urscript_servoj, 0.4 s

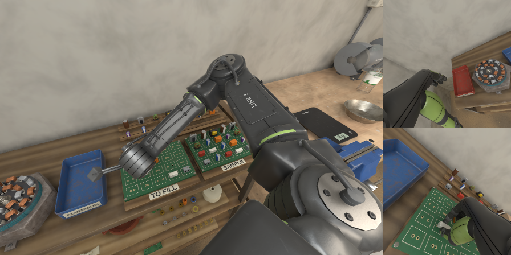R joints 96 34 -119 123 45 -84 120, 437 -141 35, 0 -2 -100, 93 -35 1, 1, tips 16 35 124, 17 56 125, 6 45 63, -10 43 56, -22 42 51. L joints -10 118 27 104 104 -63 28, 462 372 329, 0 0 -100, -100 0 0, 96, tips 15 12 123, 21 -106 124, 4 -106 125, -13 -107 122, -28 -104 102. Torso joints 434. Base. Head -42 43. Camera 84 -53 546, 54 -48 -69, -66 -75 0
servoj([1.6796, 0.5908, -2.0694, 2.1509, 0.7941, -1.4657, 2.0918]) # right
rq_move(252) # right
set_thumb([0.016, 0.035, 0.124]) # right
set_index([0.017, 0.056, 0.125]) # right
set_middle([0.006, 0.045, 0.063]) # right
set_ring([-0.010, 0.043, 0.056]) # right
set_little([-0.022, 0.042, 0.051]) # right
servoj([-0.1808, 2.0625, 0.4726, 1.8192, 1.8157, -1.1036, 0.4965]) # left
rq_move(0) # left
set_thumb([0.015, 0.012, 0.123]) # left
set_index([0.021, -0.106, 0.124]) # left
set_middle([0.004, -0.106, 0.125]) # left
set_ring([-0.013, -0.107, 0.122]) # left
set_little([-0.028, -0.104, 0.102]) # left
set_torso([0.434])
set_base([0.000, 0.000, 0.0000])
set_head([-0.7248, 0.7556])

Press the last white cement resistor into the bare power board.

servoj([1.6579, 0.5831, -2.0775, 2.1399, 0.7688, -1.4683, 2.1082]) # right
rq_move(255) # right
set_thumb([0.018, 0.049, 0.120]) # right
set_index([0.019, 0.043, 0.120]) # right
set_middle([0.006, 0.045, 0.064]) # right
set_little([-0.021, 0.042, 0.051]) # right
servoj([-0.1826, 2.0639, 0.4731, 1.8183, 1.8164, -1.1028, 0.4966]) # left
set_base([0.000, 0.000, 0.0001])
